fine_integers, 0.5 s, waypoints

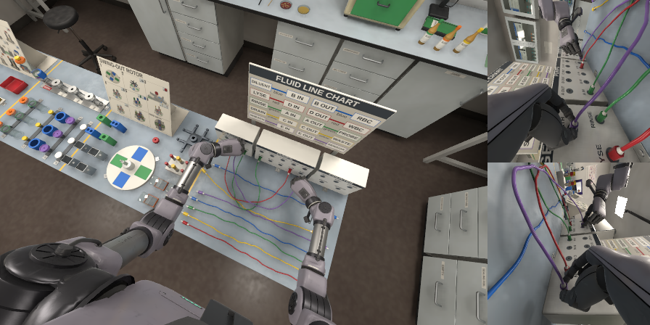R 541 -118 57, 75 6 -65, 13 96 24, 2, tips 15 35 124, 21 59 125, 5 45 63, -12 43 56, -28 40 51. L 564 206 123, 74 -4 -67, -16 96 -22, 1, tips 13 -34 124, 21 -56 125, 5 -45 62, -12 -43 55, -28 -40 51. Base. Camera 210 23 924, 33 15 -93, 42 -91 0
54132,-11832,5720,2718,22774,2080,160,1493,3524,12418,2149,5878,12490,500,4489,6255,-1181,4322,5555,-2775,4015,5058,56351,20618,12333,-2968,22938,-1806,103,1334,-3436,12403,2121,-5577,12479,500,-4500,6212,-1181,-4315,5525,-2777,-4029,5101,0,0,0

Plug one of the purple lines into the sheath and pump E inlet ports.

54712,-11895,5921,2714,22753,2080,9,1779,4890,11944,2041,4535,11973,500,4490,6277,-1162,4331,5557,-2754,4022,5051,57258,20491,12712,-2931,22818,-1843,0,1884,-6446,11094,1926,-2993,11068,500,-4502,6203,-1171,-4319,5518,-2778,-4026,5107,-17,3,3
